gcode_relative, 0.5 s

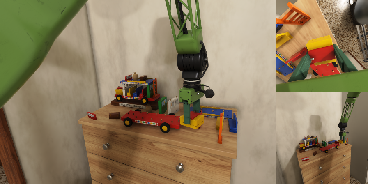R 801 -100 82, 1 0 -100, -96 27 -1, 63. Base. Camera 148 -239 391, 83 49 -27, 49 -87 -8

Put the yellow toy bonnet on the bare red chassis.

G91 G1 X11.8 Y95.0 Z10.7 A0.1 B0.1 C34.6 S50.0
